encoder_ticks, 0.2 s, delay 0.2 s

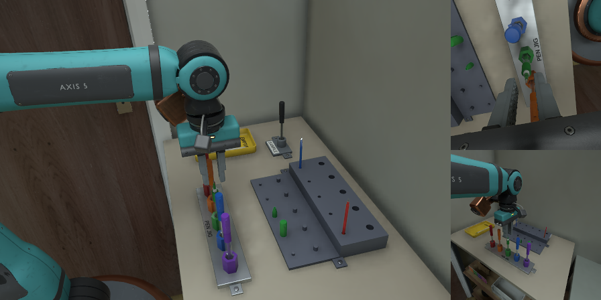R joints 0 -23 118 0 84 -90, 424 1 153, 0 0 -100, -100 0 0, 22. Camera 363 -569 597, 13 82 -56, 97 -21 -8
2047,1790,3394,2049,3008,1028,22

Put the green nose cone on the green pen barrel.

2048,1868,3313,2048,3012,1027,22
